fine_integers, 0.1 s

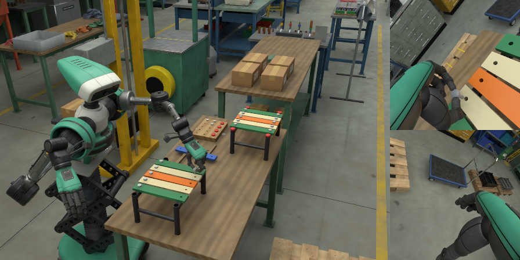R 286 -576 305, 0 1 -100, 70 -71 0, 96, tips 15 -12 123, 21 106 124, 4 106 125, -13 107 122, -28 104 102. L 616 -142 197, 0 0 -100, -87 50 0, 5, tips 17 -32 106, 19 -60 108, 7 -45 63, -10 -43 56, -22 -42 51. Base. Camera 948 -1514 1179, -21 85 -48, 97 23 -2
28640,-57643,30532,-29038,-11839,-76,9600,1497,-1205,12306,2109,10566,12423,397,10634,12532,-1253,10670,12162,-2813,10437,10222,61641,-14212,19660,-15711,27196,17,532,1659,-3233,10640,1854,-6021,10793,663,-4509,6293,-984,-4286,5617,-2170,-4167,5105,0,0,0

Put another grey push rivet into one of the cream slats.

28646,-57642,30536,-29039,-11840,-76,9600,1492,-1200,12307,2112,10562,12425,393,10631,12533,-1256,10666,12164,-2815,10434,10224,61615,-14129,18966,-15720,27212,-267,294,1694,-3236,10532,1899,-5566,10581,663,-4410,6549,-985,-4236,5765,-2123,-4117,5261,4,8,2
